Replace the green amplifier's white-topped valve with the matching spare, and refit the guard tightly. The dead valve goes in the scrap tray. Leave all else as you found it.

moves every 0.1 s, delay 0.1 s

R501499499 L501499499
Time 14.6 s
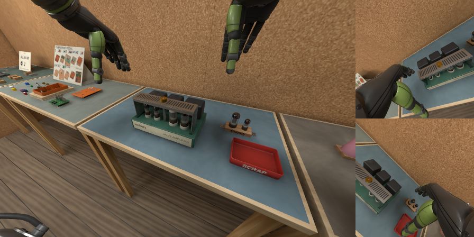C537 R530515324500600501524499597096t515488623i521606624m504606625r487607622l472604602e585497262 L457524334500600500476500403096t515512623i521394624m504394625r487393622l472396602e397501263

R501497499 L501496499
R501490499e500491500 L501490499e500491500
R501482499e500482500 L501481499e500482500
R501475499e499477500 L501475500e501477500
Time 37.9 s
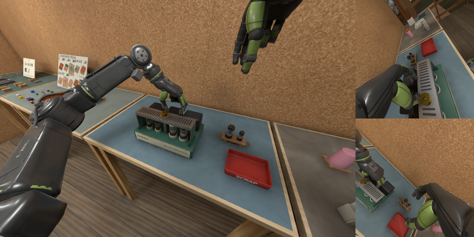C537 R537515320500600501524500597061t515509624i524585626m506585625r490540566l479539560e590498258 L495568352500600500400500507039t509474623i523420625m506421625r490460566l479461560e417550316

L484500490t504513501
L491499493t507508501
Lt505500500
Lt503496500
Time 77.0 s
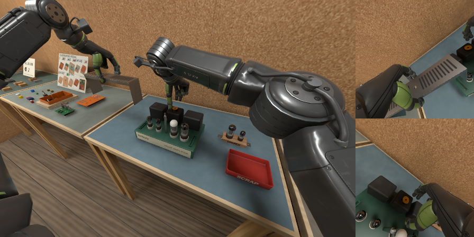C537 R498563361500600500540500592061t515509624i524584625m506585625r490540565l478540558e549525290 L429541376501600500459501409051t515487625i524421625m506420625r490457555l478458551e395530294

R500503467
R501508472l500499501
R501512482
R501512491
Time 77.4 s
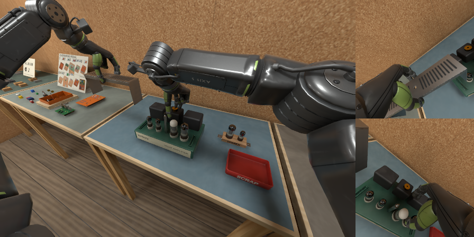C537 R498565347500600500540500592061t515509624i524584625m506585625r490540566l479540559e557522289 L429541376501600500459501409051t515487625i524421625m506420625r490457555l478458551e395530294

R501508497
hold
hold
R500500498t500502500i500499500m500499500
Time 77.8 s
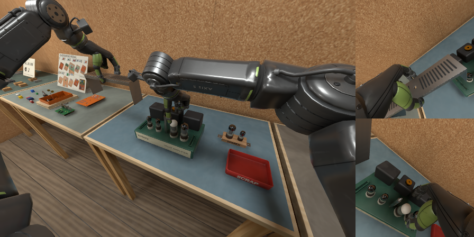C537 R498569345500600500540500592061t515509624i524584625m506585625r490540566l478539559e558523289 L429541376501600500459501409051t515487625i524421625m506420625r490457555l478458551e395530294

R500505499t500506500i500495500m500495500
R500512499
R500515499t500505500i500495500m500495500
R500515499t500504500i500495500m500495500
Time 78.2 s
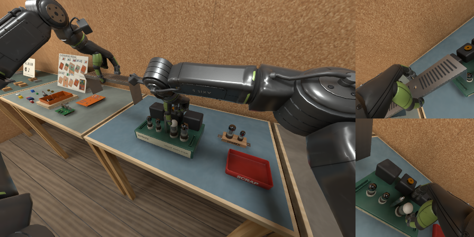C537 R497572346500600500540500592051t515514624i524580625m506580625r490540566l478539559e558525290 L429541376501600500459501409051t515487625i524421625m506420625r490457555l478458551e395530294

R501514500t500504500i500495500m500495500
R501514499i500495500m500495500
R500511499t500504500i500495500m500495500e499510504
R500507499i500495500m500495500e499511504
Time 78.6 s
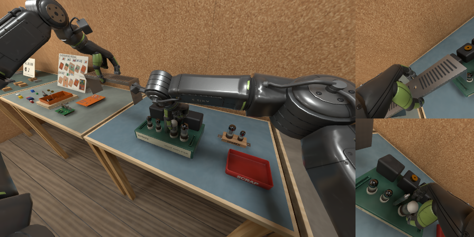C537 R497579346500600500540500592041t515518624i524574625m506574625r490540566l478539559e558528291 L429541376501600500459501409051t515487625i524421625m506420625r490457555l478458551e395530294

Rt500504500i500495500m500495500e498507503
Rt500503500i500495500m500495500
Rt500504500i500495500m500495500
Ri500495500m500495500
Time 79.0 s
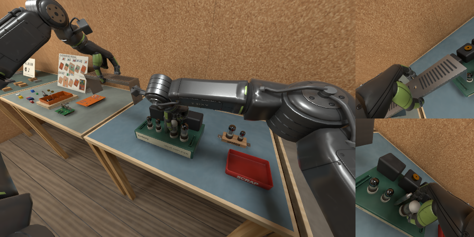C537 R497581346500600500540500592032t516522624i524569625m506569625r490540566l478539559e559531292 L429541376501600500459501409051t515487625i524421625m506420625r490457555l478458551e395530294

Rt499504500i500495500m500495500
Rt499500500i500499500m500499500
Rt501516497i499493498m500493497r500500499l501500499
Rt503532489i498486495m500486493r500500497l501500497
R501497498t505542482i497480492m499480490
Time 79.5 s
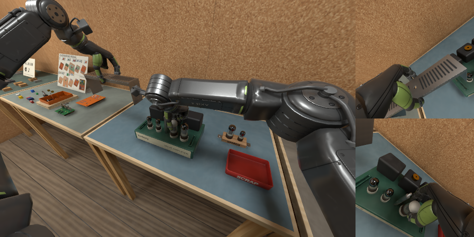C537 R497581346500600500540500592025t515524624i524564625m506565625r490540565l479539559e559531292 L429541376501600500459501409051t515487625i524421625m506420625r490457555l478458551e394530294

R501495499r500500497l501500497
R501490499t504541481i496478491m499478489r500500497l501501498
R501485499l501501498
R501479499501500500500r500500497l500500498
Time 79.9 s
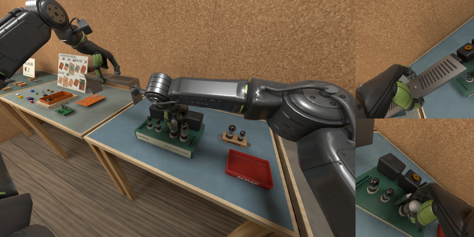C537 R497579346500600499540501592023t516526624i524564625m507565625r490540562l479539555e559530292 L429541376501600500459500409051t515487625i524421625m506420625r490457555l478458551e395530293

R501477498
R501477498t505541481r500501497l500500498
R501474499
R501471499
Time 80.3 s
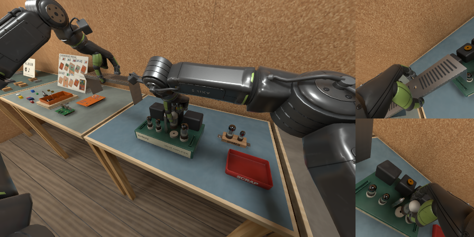C537 R497569346500600500540500592023t515526624i524564625m508565625r490541559l479539553e558526291 L429541376501600500459501409051t515487625i524421625m506420625r490457555l478458551e394530294

R500468498i496479492r499501498l500501499
R500469498
R501473498
R501478499
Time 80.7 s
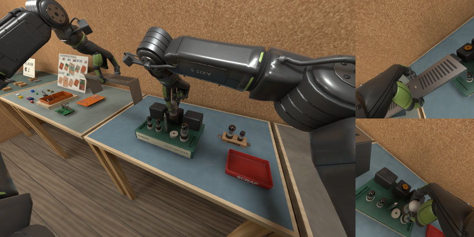C537 R497557346500600500540500592024t515526624i524564625m508565625r490542557l479541552e556520288 L429541376501600500459501409051t515487625i524421625m506420625r490457555l478458551e395530294

R501482499t506541481r500501499l500501499
R501489498
hold
hold
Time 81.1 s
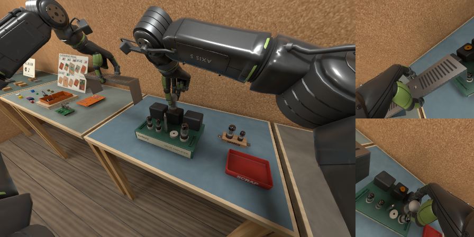C537 R497551346500600500540500592024t516526624i524564625m508565625r490542556l478541551e554517286 L429541376501600500459501409051t515487625i524421625m506420625r490457555l478458551e395530294

hold
R505491497500502501500e498490493
R510484495499504502500e501484489
R520490490497507504500e513489493
R529505486495511507500
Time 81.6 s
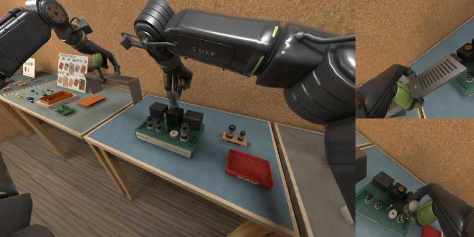C537 R499548345499600499543501590024t516526624i524564625m508565625r490542556l478542551e555513284 L429541376501600500459500409051t515487625i524421625m506420625r490457555l478458551e395530294

R535516485494513508500 Lt500487498i498508500m501506499
R538521484494514509500
R538523482494515509500
R538523481493515508500
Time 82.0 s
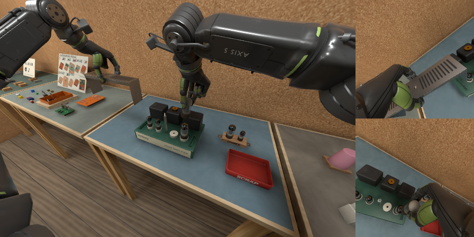C537 R512553339487599493557514581024t516526624i524564625m508565625r490542556l478542551e570515283 L429541376501600500459501409052t515487624i523421626m507420625r490457555l478458551e395530294

R537523482493515508500
R537523482493514508500
R538523482493514508500
R539524482494515509500
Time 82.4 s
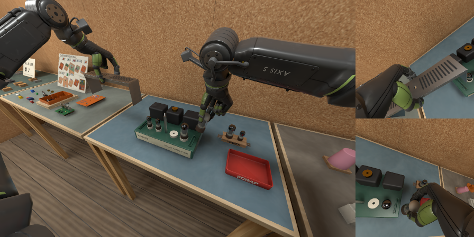C537 R525562333474596489570527566024t516526624i523564625m508565625r490542556l478542551e588521281 L429541376501600500459501409052t515487624i523421626m507420625r490457555l478458551e394530294

R538524482494515509500
R538523482493514508500
R537523482493514508500
R537524482493515508500e533517475
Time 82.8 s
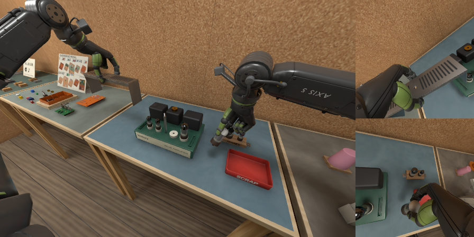C537 R541573326458590487578542547024t516526624i523564625m508565625r490542556l478542551e605530274 L429541376501600500459501409052t515487624i523421626m507420625r490457555l478458551e394530294

R538524481493515509500
R537523482494514508500
R533521484495512507500 Lt502486499i500507499
R527517486495510506500
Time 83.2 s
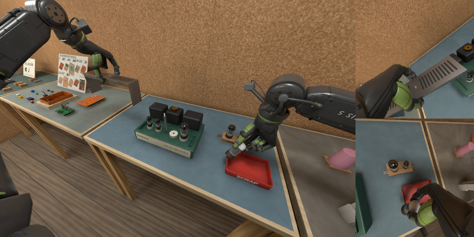C537 R558585318443582490579558522024t516526624i523564625m508565625r490542556l478542551e619539262 L428541376501600500459501409052t515487624i523421626m507420625r490457555l478458551e394530294

R519511490496508505500
R513507493498505503500
R507503496499502501500t506541480i497479492m497477489r500501500
hold
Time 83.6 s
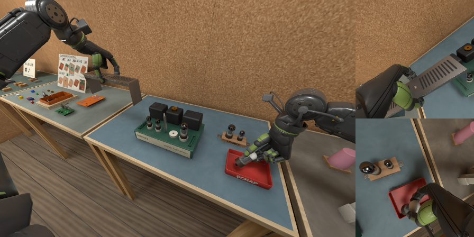C537 R567590314436576493576564509024t516526624i523564625m508565625r490542556l478542551e625544254 L428541376501600500459501409052t515487625i524421626m507420625r490457555l478458551e394530294

hold
Ri496481493m493476488
Rt505536485i497484494m494479490r500500499
R500501498t504531489i498487496m494481492
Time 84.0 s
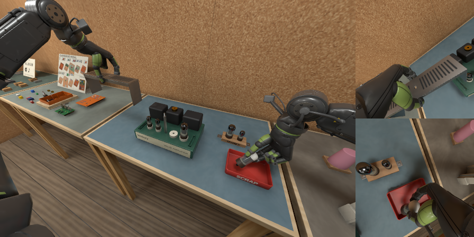C537 R567591313436576493576564508024t517525624i525563625m511565625r490543556l478542551e626544254 L428541376501600500459501409052t515487625i524421626m507420625r490457555l478458551e394530294

R500504498
R500505499m498485494
R500505500
R500505499t501531488i497486495m500487494
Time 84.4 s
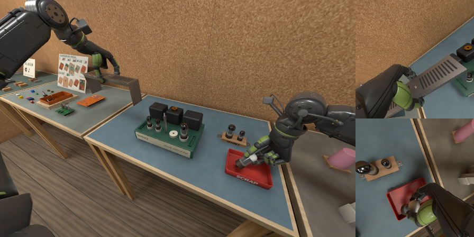C537 R567592313436576493576564508023t520525624i525564626m506563625r490543555l478542550e626545254 L428541376501600500459501409052t515487625i524421626m507420625r490457555l478458551e394530294

R500505499
R500505499t500530489
R500505499500501500500
R501505498
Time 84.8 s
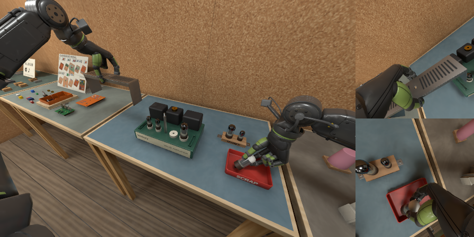C537 R567595313436576493576564508023t520526624i525564626m506563626r490543555l478542550e626546254 L428541376501600500459501409052t515487625i524421626m507420625r490457555l478458551e394530294

R501504499
R501504499
R500505499
R500505499t499530489m499485494
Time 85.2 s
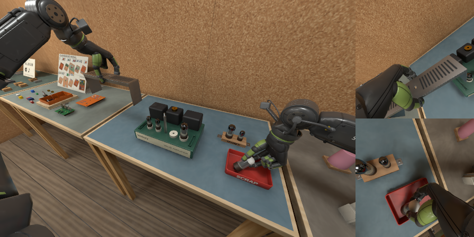C537 R567597313436577493576564508023t519526624i525564626m506564626r490543555l478542550e626547254 L428541376501600500459501409052t515487625i524421626m507420625r490457555l478458551e394530294

R501499498t500534486i497484494m499484492
Rt500536485i496483494m499483492
R500499499
hold
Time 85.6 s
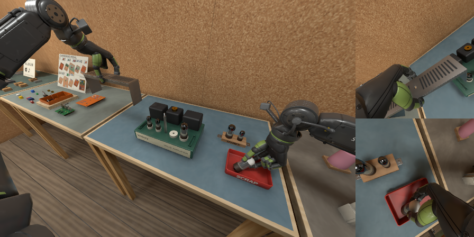C537 R567598313436576493576564508023t517526624i525564625m505564625r490543555l478542550e626547254 L428541376501600500459501409052t515487625i524421626m507420625r490457555l478458551e394530294

hold
hold
Rt501529489i498485495m501486494
R501498499t500512497i499494498m501495498
R502498499t500499500i500501500m500501500
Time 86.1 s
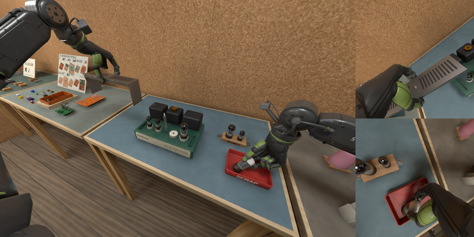C537 R567598314436577493576564508023t516526624i524564625m504564625r490543555l478542550e626547254 L428541376501600500459501409052t515487625i524421626m507420625r490457555l478458551e394530294

Rt500497500i500503500m499503500
R502499499t500496500i500505500m499504500
R502500499t500487499i500515499m500516499r500499502l500499501
R503500499t499480500i500523499m501523499r500498506l501498505
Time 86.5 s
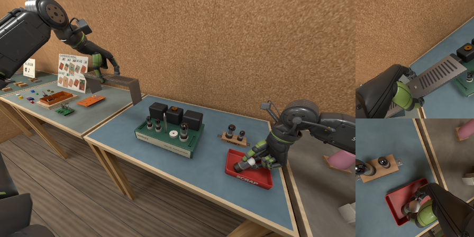C537 R567598314436577493576564508030t516523624i524567626m504567626r490543555l478542550e626547254 L428541376501600500459501409052t515487625i524421626m507420625r490457555l478458551e394530294

R503500499t499484501i500518500m502519500r500498504l500499504
R504500499t499491500r500499507l501499506
R506500500t500498500
R509499500m501500500r500500504l501499504
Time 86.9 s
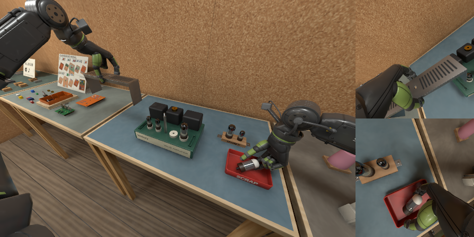C537 R568598314436577493576564508070t515504625i524589625m505589626r490541561l478540555e626547253 L428541376501600500459501409052t515487625i524421626m507420625r490457555l478458551e394530294

R511498499r500500502l500500502
R511496499
R510493500r500500501l500500501
R509488500
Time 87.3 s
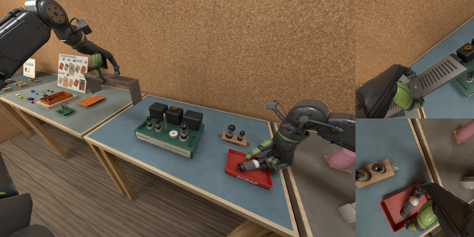C537 R572598314436576493576564508070t515504624i524589625m506590626r490541565l479539559e627548251 L428541376501600500459501409052t515487625i524421626m507420625r490457555l478458551e394530294

R507484500
R504479501501499499500 Lm499506499
R501476503501498498500
R497481512502496494500
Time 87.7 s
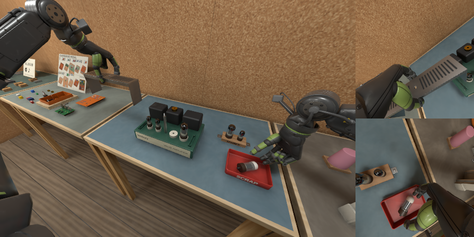C537 R575590315437577493577564509070t515504624i524589625m506589626r490541566l479539560e627546251 L428541376501600500459501409052t515487625i524421626m507420625r490457555l478458551e394530294

R494488521504493490500
R493492526505490488500
R493492527505490488500
R493492526505490487500e479486524
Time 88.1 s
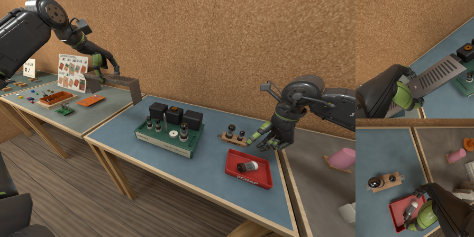C537 R573585324450586491583551521070t515504624i524589625m506589626r490541566l479539560e622541259 L428541376501600500459501409052t515487625i524421626m506420625r490457555l478458551e394530294

R493491525506490487500e479486522
R493491526506491487500e478487521
R493492526506491487500e478490520
R493493526505490487500
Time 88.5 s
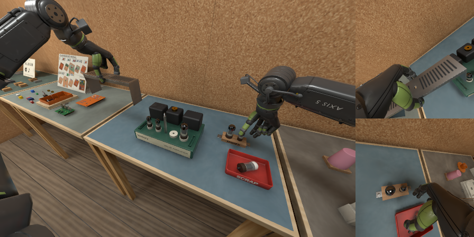C537 R571582336469595492587532537070t515504624i524589625m506589626r490541566l479539560e613535269 L428541376501600500459501409052t515487625i524421626m506420625r490457555l478458551e394530294

R492492526505490488500
R493493526506490488500
R493494525506491488500
R494496521505492489500
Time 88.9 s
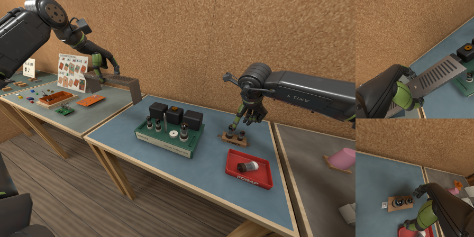C537 R568579348488599496585513551070t515504624i524589625m506589626r490541566l479539560e603532276 L428541376501600500459501409052t515487625i524421626m506420625r490457555l478458551e394530294

R496499517504493491500
R498504511503496494500
R499507505502498497500
R500504501
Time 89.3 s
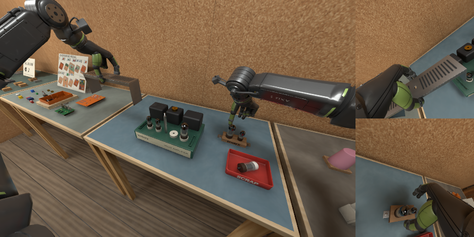C537 R567580355500600500581500559070t515504624i524589625m506589626r490541566l479539560e597531281 L428541376501600500459501409052t515487625i524421626m506420625r490457555l478458551e394530294

hold
hold
hold
R500507498t500506500i500495500m500495500
R499514497
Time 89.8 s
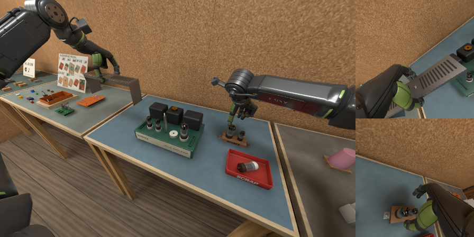C537 R567581355500600501581499559070t515504624i524589625m506589626r490541566l479539560e597532281 L428541376501600500459501409052t515487625i524421626m506420625r490457555l478458551e394530294

R499517497i500495500m500495500
R500517497t500505500i500495500m500495500
R500517497499500500500t500505500i500495500m500495500
R499516497i500495500m500495500 Lt500487498
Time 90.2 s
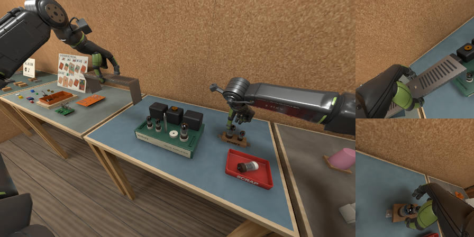C537 R566588355500600501581500559058t515510624i524583625m506583626r490541566l479539560e597535282 L428541376501600500459501409052t515487625i524421626m506420625r490457555l478458551e394530294

R499511498t500504500i500495500m500494500
R500507498t500504500i500495500m500494500
Rt500504500i500495500m500494500
R501500499t500504500i500495500m500494500
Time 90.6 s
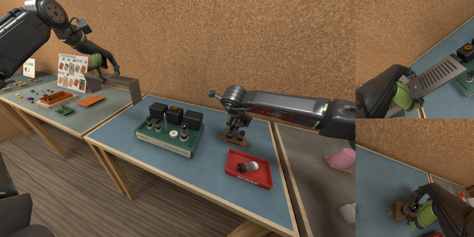C537 R565594354500600500581500559046t515516624i524577625m506576626r490541566l479539560e597538283 L428541376501600500459501409052t515487624i524421626m506420625r490457555l478458551e394530294

R501499499t500504500i500495500m500494500
Rt500504500i500495500m500494500
Rt500504500i500495500m500494500
Rt500504500i500494500m500494500
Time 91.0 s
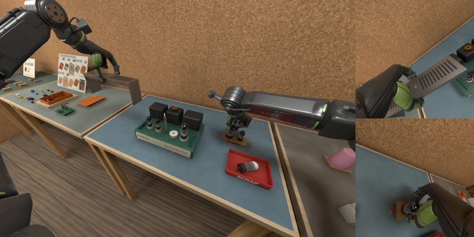C537 R566594355500600500581500559035t515520624i524571625m506569626r490541566l479539560e597538283 L428541376501600500459501409052t515487624i524421626m506420625r490457555l478458551e394530294

Rt500504500i500495500m500494500
Rt500501500i500494500m500499499
R501496499t499500500i500494500
R501492499t500505499i499498499m500496498
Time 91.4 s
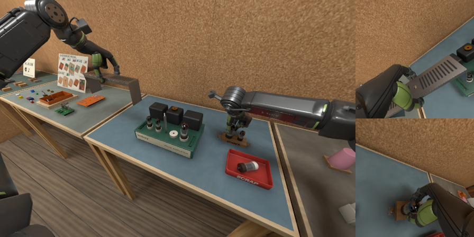C537 R566594355500600500581500559027t515522625i524565626m506564626r490541566l479539560e597538283 L428541376501600500459501409052t515487624i524421626m506420625r490457555l478458551e394530294

R500487499t501512497i499497498m500493498r500500498l500500498
R500484498t501512498m500494499r500500497l501500497
R500481498t501512498i499496499
R501479499t501512498i499495499m500494498r500500497l501501497
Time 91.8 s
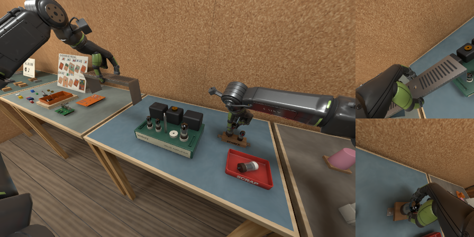C537 R566591355500600499581500559026t515523624i524564625m506563625r490541565l478539559e597536282 L428541376501600500459501409052t515487624i524421626m506420625r490457555l478458551e394530294

R501481499i499494499r500500497
R501485499m500493497l500500498
R501491499t501512497i499494498r500500497l500500498
Rt501513497l500500498
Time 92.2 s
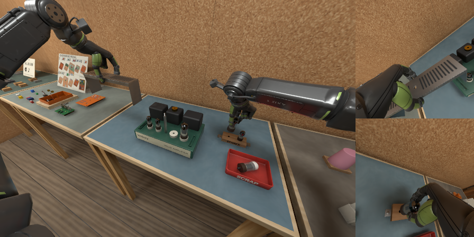C537 R566582355500600500581500559025t516524624i524564626m506563626r490541561l479540555e597532281 L428541376501600500459501409052t515487624i524421626m506420625r490457555l478458551e394530294

Rm499493497r500501497l500501498
Rt501514497l500501498
R500497498t501517496i499493498m500491497
R500489498t502526492i498488496m500487495r499501499l500501499
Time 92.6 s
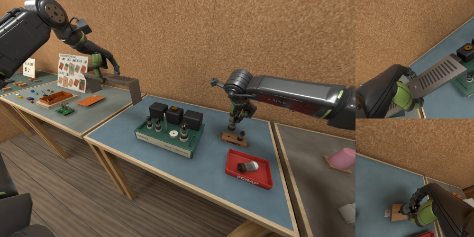C537 R566582355500600500581500559025t516524624i524564625m506563625r490541558l479540552e596532281 L428541376501600500459501409052t515487624i524421626m506420625r490457555l478458551e394530294

R499478499t502528491i498487496m500486494
R496468498500499501500t502530490i498486495m499485493r499501499l500501499
R489462497500497501500i498485495m499484493r500501499
R477462496501494500500t502530490
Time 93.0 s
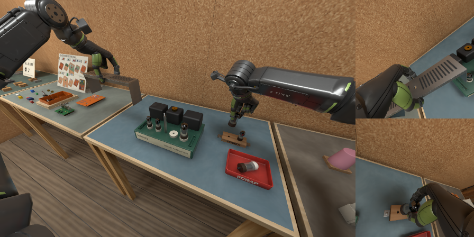C537 R564574354500600499580501560024t516524624i524564625m507563625r490542557l478541551e595529281 L428541376501600500459501409052t515487624i524421626m506420625r490457555l478458551e394530294

R466468495500492499500t503531489
R458478493500491500500
R454486493500490500500
R452490493500489500500
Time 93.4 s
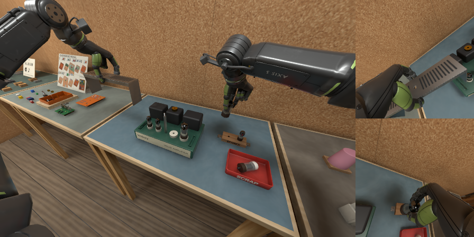C537 R551560353500600500574500568024t516524624i524564625m506562625r490543556l478542551e587522282 L428541376501600500459501409052t515487624i524421626m506420625r490457555l478458551e394530294

R452490492500489500500
R452490492501489500500
R452491492501489501500
R452491493500489501500
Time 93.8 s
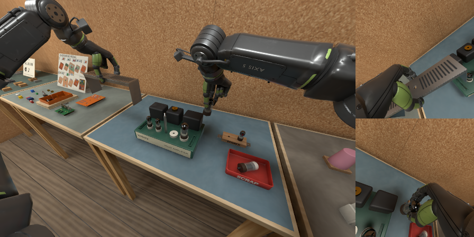C537 R530557350501600500561500579024t516525624i524564625m506562625r490543556l478542551e576519284 L429541376501600500459501409052t515487624i524421626m506420625r490457555l478458551e394530294

R452492493500489500500
R453498492500490500500
R456507492500490500500
R466523494500492500500m499483492
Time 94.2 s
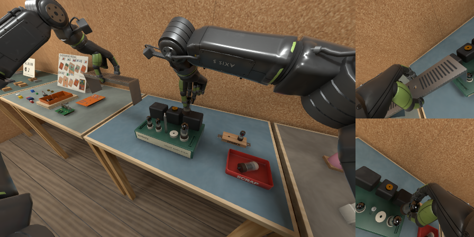C537 R509554347501600500548500588024t516525624i524564625m506562625r490543556l478542551e563518286 L429541376501600500459501409052t515487624i524421626m506420625r490457555l478458551e395530294

R479535496501495501500
R491536498
R498529498
R501520498500500500500
